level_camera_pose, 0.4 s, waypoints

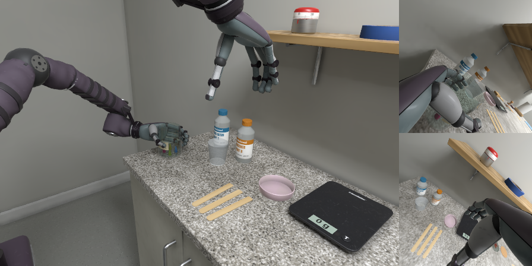R 76 135 512, 0 100 0, 80 0 60, 114, tips 15 -24 137, 21 109 141, 4 109 141, -13 110 136, -28 111 118. L -80 392 796, 67 13 -73, -74 0 -68, 82, tips 15 6 140, 21 -91 141, 4 -92 140, -12 -92 136, -28 -94 121. Camera 456, 1 41 91, 100 -2 0
R519534378500600500580500560114t500500500i500500500m500500500r500500500l500500500 L480598449567513427426500432082t500500500i500500500m500500500r500500500l500500500

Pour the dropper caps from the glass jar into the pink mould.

L480598449567514427426500432068t500494500i500508500m500508500r500508500l500506500
